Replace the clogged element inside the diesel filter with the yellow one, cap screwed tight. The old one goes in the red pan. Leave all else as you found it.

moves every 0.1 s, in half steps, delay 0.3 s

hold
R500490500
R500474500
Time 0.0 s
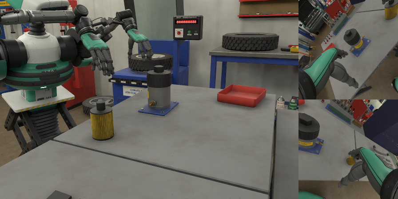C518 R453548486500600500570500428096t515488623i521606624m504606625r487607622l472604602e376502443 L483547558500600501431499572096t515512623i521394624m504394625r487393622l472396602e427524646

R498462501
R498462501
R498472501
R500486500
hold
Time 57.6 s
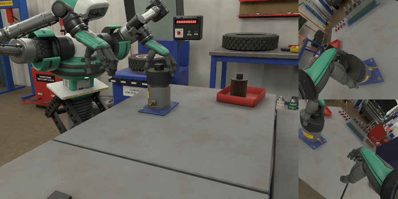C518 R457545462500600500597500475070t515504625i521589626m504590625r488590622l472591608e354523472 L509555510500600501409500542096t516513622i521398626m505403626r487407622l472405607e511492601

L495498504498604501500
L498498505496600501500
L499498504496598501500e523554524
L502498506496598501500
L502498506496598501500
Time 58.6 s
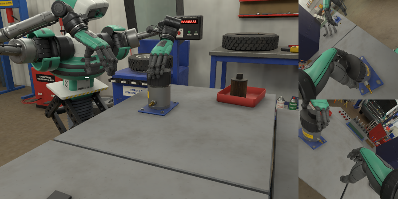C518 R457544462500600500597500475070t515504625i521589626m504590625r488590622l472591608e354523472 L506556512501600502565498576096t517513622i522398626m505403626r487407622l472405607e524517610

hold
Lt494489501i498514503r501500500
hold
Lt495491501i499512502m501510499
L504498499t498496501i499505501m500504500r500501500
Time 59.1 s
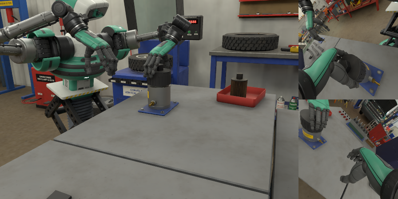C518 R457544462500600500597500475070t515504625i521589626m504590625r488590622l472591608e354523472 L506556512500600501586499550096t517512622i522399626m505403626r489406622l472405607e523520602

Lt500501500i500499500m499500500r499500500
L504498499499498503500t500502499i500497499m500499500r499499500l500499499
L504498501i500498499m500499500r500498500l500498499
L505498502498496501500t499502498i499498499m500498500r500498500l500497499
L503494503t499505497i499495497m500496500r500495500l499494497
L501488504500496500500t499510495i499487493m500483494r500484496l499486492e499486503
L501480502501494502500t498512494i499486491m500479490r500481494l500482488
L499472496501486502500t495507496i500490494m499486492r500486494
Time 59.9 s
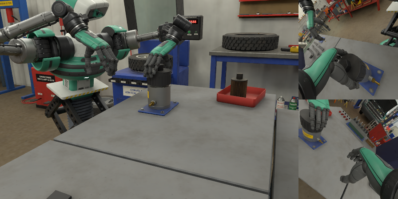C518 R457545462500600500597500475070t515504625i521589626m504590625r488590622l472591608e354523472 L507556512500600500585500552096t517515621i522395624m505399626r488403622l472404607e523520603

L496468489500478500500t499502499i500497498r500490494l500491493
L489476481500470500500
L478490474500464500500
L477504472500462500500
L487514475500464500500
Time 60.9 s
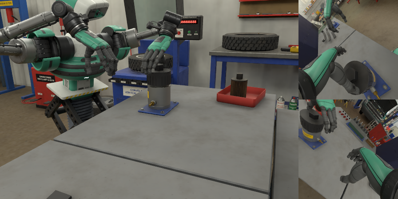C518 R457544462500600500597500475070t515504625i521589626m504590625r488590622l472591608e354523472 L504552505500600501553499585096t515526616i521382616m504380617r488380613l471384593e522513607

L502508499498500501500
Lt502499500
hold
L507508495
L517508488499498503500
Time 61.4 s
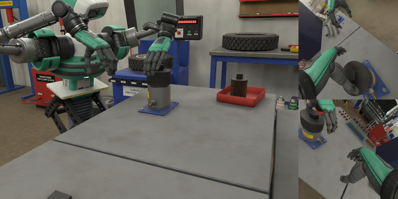C518 R457544462500600500597500475070t515504625i521589626m504590625r488590622l472591608e354523472 L504552504501600502547498588096t515526615i521382616m504380617r488380613l471384593e522512607

L527510474t500499500
L532510459496498501500
L523510439496496501500t497498501
L505510424498496501500t497498501
L472510427498496501500t497498501e476498438
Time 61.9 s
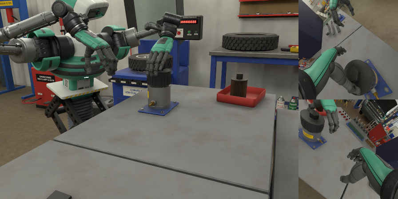C518 R457544462500600499597500475070t515504625i521589626m504590625r488590622l472591608e354523472 L509553500500600502545498589096t519526615i521382616m504380617r488380613l471384593e521513602

L445510441496494501500t496498501e478488455
L429508472496494501500t496498501
L421508504496496501500t496498501
L433508538496496501500
L452506563496494501500t500498501
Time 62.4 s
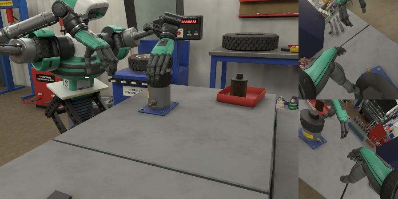C518 R457545462500600500597500475070t515504625i521589626m504590625r488590622l472591608e354523471 L503553485500600502540498592096t516526615i521382616m504380617r488380613l471384593e515510588

L485508577497494503500t502498501e524490581
L518508581497494503500t503499501e523498585
L553508566499494503500t504499501e523514577
L575510546499494503500e517520555
L586510510501494502500t503499501
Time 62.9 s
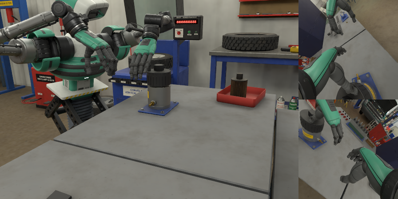C518 R457544462500600500597500475070t515504625i521589626m504590625r488590622l472591608e354523472 L491553497500600501535499594096t512525615i521382616m504380617r488380613l472384593e519506603

L586510479500494500500
L567510449498496501500
L545510427498496501500t497498501
L510510418498494501500t496497501e481504426
L477510421496494499500t496497501e476494430
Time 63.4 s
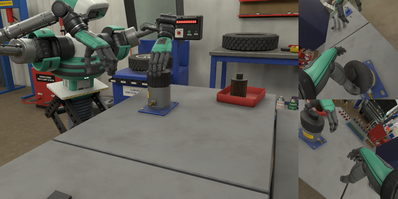C518 R457544462500600499597500475070t515504625i521589626m504590625r488590622l472591608e354523472 L510553502500600502529498596096t519526615i521382616m504380617r488380613l472384593e521510605

L446510443496494499500t496497501
L427508466
L424508501496496501500t498497502
L430508531496494501500
L451508559498494501500t502497502e511472562
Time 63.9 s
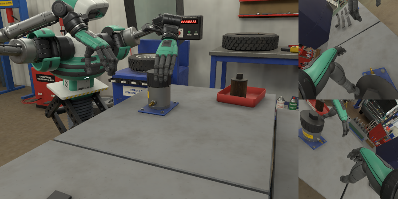C518 R457544462500600499597500475070t515504625i521589626m504590625r488590622l472591608e354523472 L506553484500600502523498597096t514526615i521382616m504380617r488380613l472384593e515508589

L477508580498494501500t505497501
L516508581498494501500t505497501
L547508573499494503500t505497501
L571510547499494503500e519518559
L585510519498494501500
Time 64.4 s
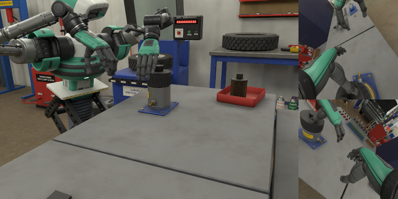C518 R457544462500600500597500475070t515504625i521589626m504590625r488590622l472591608e354523472 L495554498501600501517499599096t513525615i521382616m504380617r488380613l472384593e518503603

L583510484500494500500t500499501
L575510455500494500500
L548510430498494501500
L516510418t496498502e483504426
L479510422497496499500
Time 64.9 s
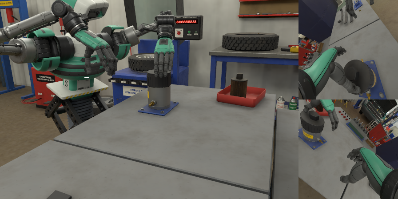C518 R457544462500600499597500475070t515504625i521589626m504590625r488590622l472591608e354523472 L514554500499600502511498599096t519526615i521382616m504380617r488380613l472384593e520507606

L452510436497494499500t496497502
L432510464497494499500t497496502
L421508493496494499500t498495502
L430508529496494499500e496466531
L446508557496494501500e504466554
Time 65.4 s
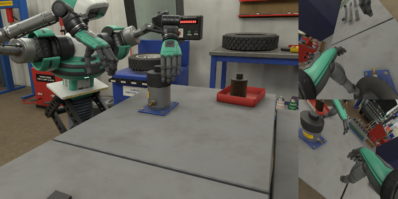C518 R457544462500600499597500475070t515504625i521589626m504590625r488590622l472591608e354523472 L510554484499600502506498600096t515527615i521382616m504380617r488380613l472384593e514505590

L476508576498494501500t504496502
L506508585498494501500t505496501
L533508569498494501500t505496501
L549512549t504499500
L551512525500498500500t501500500e511512532
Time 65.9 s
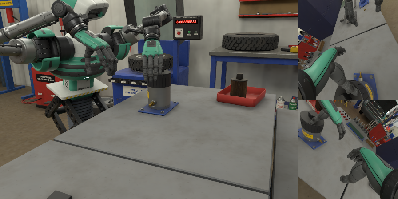C518 R457544462500600500597500475070t515504625i521589626m504590625r488590622l472591608e354523472 L497554495500600501500499600096t512524616i521382616m504380617r488380613l472384593e515499604

L544512510500498500500t498500500
L529510503t496500500
Lt495499501
Lt494499501
Lt493499501
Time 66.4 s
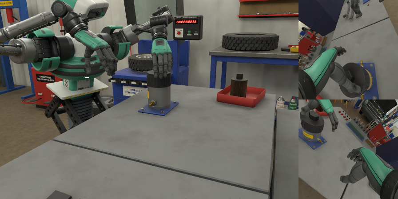C518 R457544462500600500597500475070t515504625i521589626m504590625r488590622l472591608e354523472 L507554503499600502496498600096t521524615i521382616m504380617r488380613l472384593e518500610

L506506504t492498501i500501501m500502501r500501501l500502502
L507498514497492499500t493495503i500505503m500505503r500504503l500505504
L506486530497482499500t495495503i500505503
L501488538497472499500i500505503m500504503r500505503l500505504
L497500539498466501500i500504502m500504503r500505503l500505504
L492516526500464500500t500499501i500504502m500504503r500505503l500505504
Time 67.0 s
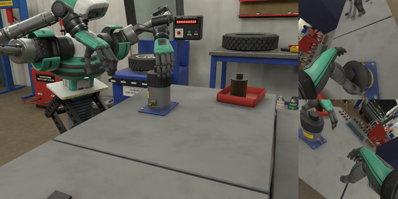C518 R457545462500600500597500475070t515504625i521589626m504590625r488590622l472591608e354523472 L508553507500600501486499599096t515521618i521386619m504385620r488384616l472388597e517499613

L493526509502464499500t500498501i500503502m500505503r500504503l500504503e495492493
L495522498502470499500t500497502i500502502m500505503r500504503l501506504e498498482
L497510497501476502500i500503502m500505502r500505502e497496484
L499502498500486500500t500496502i500505502m500505501r499506501
Lt500495503i500505503m500505501r499506501
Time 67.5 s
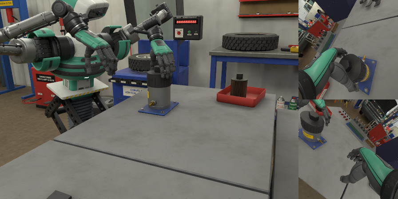C518 R457544462500600500597500475070t515504625i521589626m504590625r488590622l472591608e354523472 L507557511500600501458499591096t515518619i521390622m504391624r488390620l472395602e516496616

L501500502500502500500m500504501r500506500l500502501
L500500500500508500500t500496502m500506500r500506500l500502501
L500500500500514500500t500495502i500497499r500505500l499500500
L499500503500520500500t500499500m500504500r500505500l500499499
L499500503500524500500t499481504i500507502r500499500l500501500
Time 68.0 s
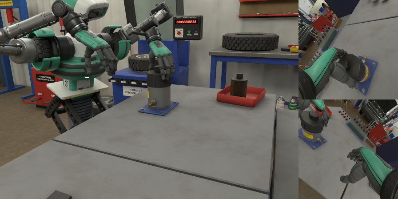C518 R457544462500600500597500475070t515504625i521589626m504590625r488590622l472591608e354523472 L507557511500600500455500589096t515514622i521395624m504398626r488400621l472400604e515496615

L500498500498528501500t499459504i499520505m501511501
L498498501498526501500t501438497i499531504m501518500l500501501
L500500500500522500500t500439496m502520500r500503501
L501500497500518500500t499438493i499534504m502526498r500509501l500502501
L501502497500514500500m503527498l500504502e503506503
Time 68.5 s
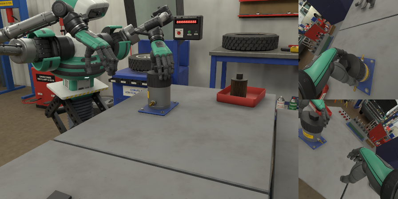C518 R457544462500600499597500475070t515504625i521589626m504590625r488590622l472591608e354523472 L507557512500600500476500597093t518506625i521398625m502398625r487400621l472400605e518500618

L501502497500512500500t497438493
L501502497500512500500r501507501
L501502497500512500500
L501502497500514500500t495438493
L501502496500518500500
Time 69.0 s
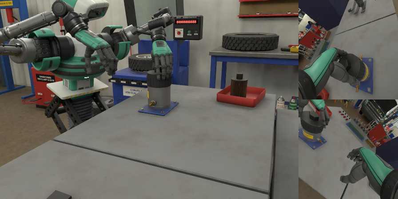C518 R457544462500600499597500475070t515504625i521589626m504590625r488590622l472591608e354523472 L507557512500600500486500599094t519506625i521397625m502398626r487402622l472404606e519502619

L501502496500520500500
L501502497499520498500t493438493m504527498
L501502497499520498500
L501502496500516500500
Lt488438493m505526498r502505500
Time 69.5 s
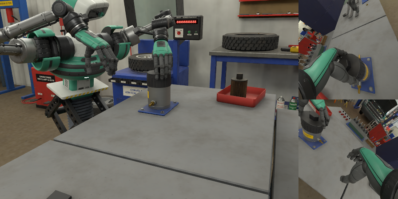C518 R457544462500600499597500475070t515504625i521589626m504590625r488590622l472591608e354523472 L507557512499600500499500600093t520506625i521397625m502399626r487403622l472404607e520505619

Lt485438492r502505500
Lt484438492
Lt489444496i501529504m505522499
L499502498499506498500t492478502i500512503m503509500r501502500
L499502496501504497500t500501500i499500500m500499500r500499500e497492497
L497502497502502499500t500501500i500499500l500499499
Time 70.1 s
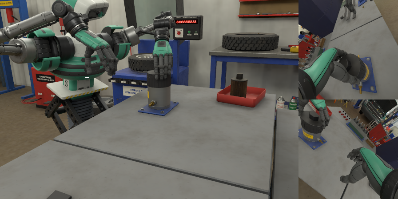C518 R457544462500600499597500475070t515504625i521589626m504590625r488590622l472591608e354523472 L507557512499600500503500600093t523506625i520397625m501399626r487404622l472404607e521506619

Lt500500501i500499500m500498500r500498500l500498499
L498502501500502500500t500498501i500499500m500497500r500497500l500497499
L500500500500500500500t500501500i500497499m500495499r500494500l500496498
L500482500500498500500t496509496i501492495m501490496r500485496l500488492
L500460500500494500500t493514492i501485489m502485492r500482493l500483488
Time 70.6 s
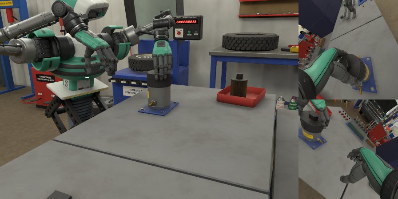C518 R457544462500600500597500475070t515504625i521589626m504590625r488590622l472591608e354523472 L507557512500600500503500600096t523512623i520393624m501397626r487402622l472402606e520505619

L506434511500488500500t494517489i501482487m502486490r501483491l498479484
L516418526500482500500t496512492i501486490m502488492e486472526
L531428553500476500500i500496496m501493495r500492494
L546452577500472500500r500495496
L554468589502470499500
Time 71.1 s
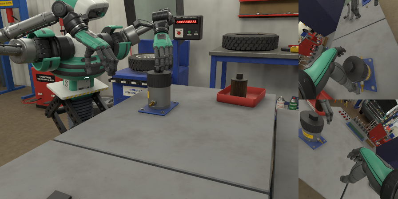C518 R457544462500600500597500475070t515504625i521589626m504590625r488590622l472591608e354523472 L508545514500600500494500600096t516529613i521375612m503379616r488380614l471382591e518501622

L556472593502470499500
L556472593503470501500
L552474590503472501500e498548560
L546478577502476499500
L536484560502482499500
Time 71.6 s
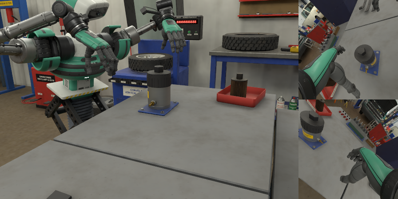C518 R457544462500600500597500475070t515504625i521589626m504590625r488590622l472591608e354523472 L522535536499600500467500595096t515531612i521376612m504376614r487375610l470379589e517506642

L520490533502488499500
L508496512
hold
hold
hold
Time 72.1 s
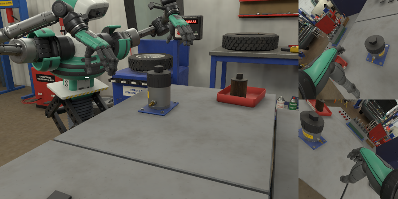C518 R457544462500600500597500475070t515504625i521589626m504590625r488590622l472591608e354523472 L529531549499600500454500589096t515531612i521376612m504376614r487375610l470379589e516513650

hold
hold
hold
hold
hold
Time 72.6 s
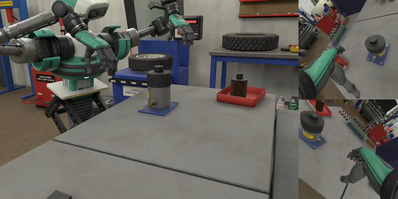C518 R457544462500600500597500475070t515504625i521589626m504590625r488590622l472591608e354523472 L529531549499600501454499589096t515531612i521376612m504376614r487375610l470379589e516513650

hold
hold
hold
hold
hold
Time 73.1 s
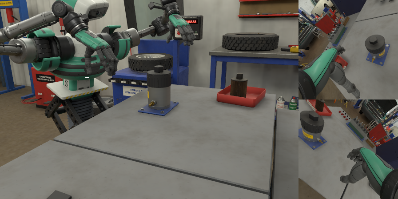C518 R457544462500600500597500475070t515504625i521589626m504590625r488590622l472591608e354523472 L529531549499600501454499589096t515531612i521376612m504376614r487375610l470379589e516513650

done
